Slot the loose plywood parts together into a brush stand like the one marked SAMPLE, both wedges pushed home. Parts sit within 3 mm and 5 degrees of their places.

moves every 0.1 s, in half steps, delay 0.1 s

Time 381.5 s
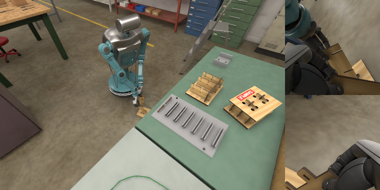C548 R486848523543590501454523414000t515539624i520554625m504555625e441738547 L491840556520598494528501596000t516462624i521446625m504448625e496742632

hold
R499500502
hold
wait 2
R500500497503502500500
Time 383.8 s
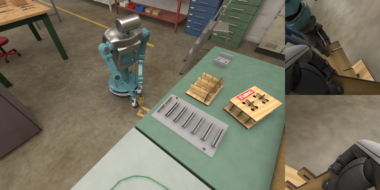C548 R484850519549587511456535418001t515539624i520554625m504555625e431740539 L491840556520598494528501596000t516462624i521446625m504448625e496742632

R496504492504500498500
R496504492505500496500
R496504492505500496500
R496502492504500498500
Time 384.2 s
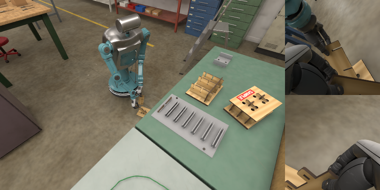C548 R483850518550586514456538419001t515539624i520554625m504555625e431740538 L491840556520598494528501596000t516462624i521446625m504448625e496742632

R496502492504500498500
R496504492504500498500
R496504492504500498500
R496502495504500498500
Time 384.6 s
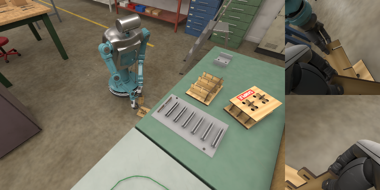C548 R482851516551584516457541420001t515539624i520554625m504555625e430740536 L491840556520598494528501596000t516462624i521446625m504448625e496742632

hold
R500500500
hold
hold
R500500500503500500500
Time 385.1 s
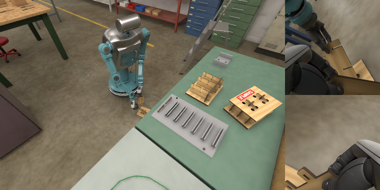C548 R481851515552584518458543420001t515539624i520554625m504555625e430740536 L491840556520598494528501596000t516462624i521446625m504448625e496742632

R500502497504502498500
R500502497505502496500
R500502497505500496500
R498502499507500498500
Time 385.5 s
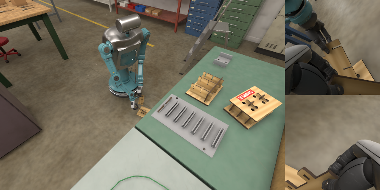C548 R482851515553583519458545422001t515539624i520554625m504555625e430740535 L491840556520598494528501596000t516462624i521446625m504448625e496742632

R497502498507500498500
R500502497508500496500
R500502497505500496500
R500502497505500496500
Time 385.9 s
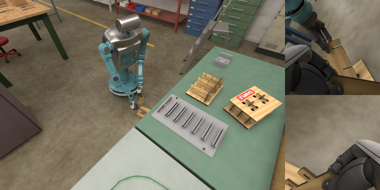C548 R481851515555581523459550424001t515539624i520554625m504555625e429740534 L491840556520598494528501596000t516462624i521446625m504448625e496742632

R497502498507500498500 Lt500481492
hold
R500498500
R500496500501500498500
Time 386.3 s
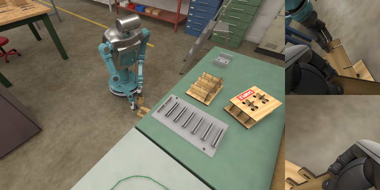C548 R481852514556579526460553426001t515539624i520554625m504555625e429740533 L491840556520598494528501596000t515462624i521446625m504448625e496742632

R500496500
R500496500
hold
hold
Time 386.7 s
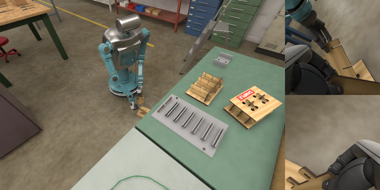C548 R481851514556578527460554426001t515539624i520554625m504555625e427740532 L491840556520598494528501596000t515462624i521446625m504448625e496742632

hold
R506498502499500502500
R512496504496498505500
R517494508495496506500
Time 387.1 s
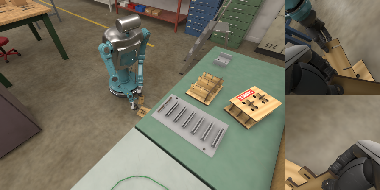C548 R481851514556579526460554426001t515539624i520554625m504555625e427740532 L491840556520598494528501596000t515462624i521446625m504448625e496742632

R518494509495496506500
R520492510495498506500
R520492510495498506500
R518494509495496506500
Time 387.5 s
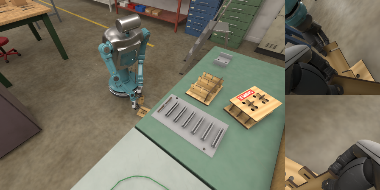C548 R485850516552582525459549423001t515539624i520554625m504555625e430740534 L491840556520598494528501596000t515462624i521446625m504448625e496742632

R518494509495496506500
R520492510495496506500t502521491m500494497
R520492510495498506500
R518494509495498506500
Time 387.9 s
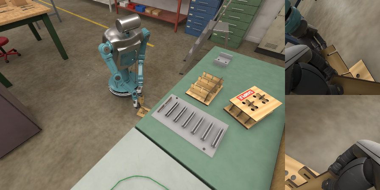C548 R489848518547585523459544420001t515539624i520554625m504555625e434739536 L491840556520598494528501596000t515462624i521446625m504448625e496742632

R515496506496498505500e529490505
R509498504496498502500e518494499
Re506498499
hold
